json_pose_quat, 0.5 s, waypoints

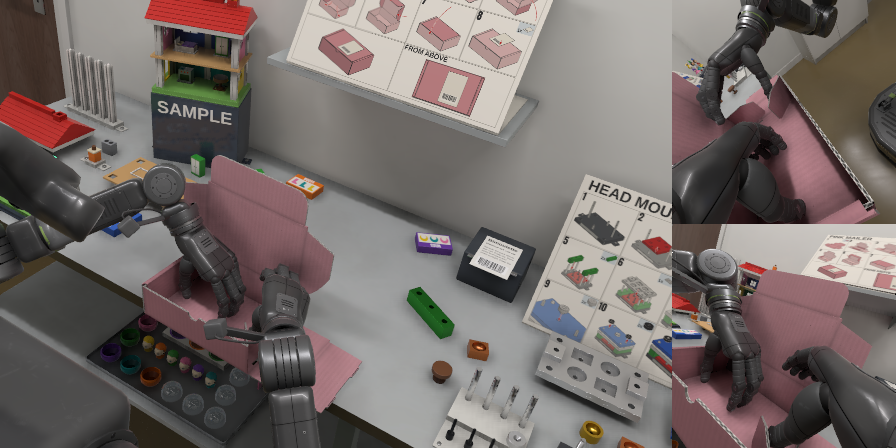R 521 -16 73, 37 53 -77, 80 25 55, 83, tips 13 -2 125, 21 96 125, 4 97 125, -13 98 121, -27 98 106. L 518 95 17, -2 -1 -100, 4 100 -1, 70, tips 15 -4 124, 21 -89 125, 4 -90 125, -12 -90 122, -27 -90 109. Base. Camera -128 -418 793, 75 33 -58, 48 -87 13
{"right": {"position": [0.521, -0.016, 0.073], "rotation": [0.012, 0.509, 0.790, 0.341], "gripper": 0.083, "thumb": [0.013, -0.002, 0.125], "index": [0.021, 0.096, 0.125], "middle": [0.004, 0.097, 0.125], "ring": [-0.013, 0.098, 0.121], "little": [-0.027, 0.098, 0.106]}, "left": {"position": [0.518, 0.095, 0.017], "rotation": [0.012, -0.020, -1.000, 0.006], "gripper": 0.070, "thumb": [0.015, -0.004, 0.124], "index": [0.021, -0.089, 0.125], "middle": [0.004, -0.090, 0.125], "ring": [-0.012, -0.090, 0.122], "little": [-0.027, -0.090, 0.109]}, "base": [0.000, 0.000, 0.000]}

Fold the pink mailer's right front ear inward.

{"right": {"position": [0.511, 0.003, 0.066], "rotation": [0.011, 0.547, 0.796, 0.259], "gripper": 0.084, "thumb": [0.016, -0.002, 0.125], "ring": [-0.012, 0.098, 0.121]}, "left": {"position": [0.517, 0.095, 0.011], "rotation": [0.019, -0.020, -1.000, 0.000], "gripper": 0.073, "thumb": [0.016, -0.004, 0.124], "middle": [0.003, -0.095, 0.126], "little": [-0.027, -0.092, 0.109]}}
